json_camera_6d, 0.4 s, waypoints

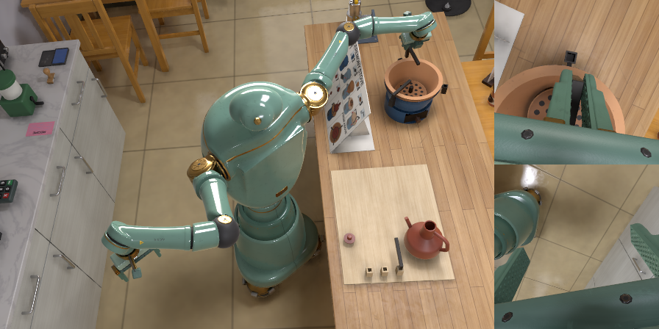R -323 309 1509, 12 53 84, -78 57 -26, 110. L 679 -497 2070, 4 18 98, 97 -24 1, 12. Base. Camera 1821, -12 -54 -84
{"right": {"position": [-0.323, 0.309, 1.509], "rotation": [0.617, 0.622, -0.482, -0.778, 0.573, -0.258], "gripper": 0.110}, "left": {"position": [0.679, -0.497, 2.070], "rotation": [-0.234, -0.955, 0.183, 0.972, -0.236, 0.008], "gripper": 0.012}, "base": [0.000, 0.000, 0.000]}

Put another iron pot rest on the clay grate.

{"right": {"position": [-0.324, 0.309, 1.509], "rotation": [0.617, 0.622, -0.482, -0.778, 0.573, -0.258], "gripper": 0.110}, "left": {"position": [0.670, -0.503, 2.112], "rotation": [-0.244, -0.952, 0.187, 0.970, -0.244, 0.024], "gripper": 0.000}, "base": [0.000, 0.000, 0.000]}
